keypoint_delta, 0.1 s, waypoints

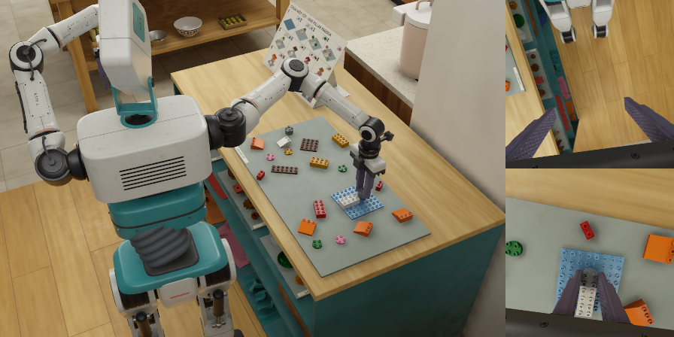R 329 1318 1350, -1 100 0, 45 0 -89, 30. L -441 994 1559, 0 100 0, -95 0 -32, 128. Base. Camera 2165, -2 67 75, 100 3 0

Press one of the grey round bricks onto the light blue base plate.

R499503500505501491497501508 L501500500 B500500500
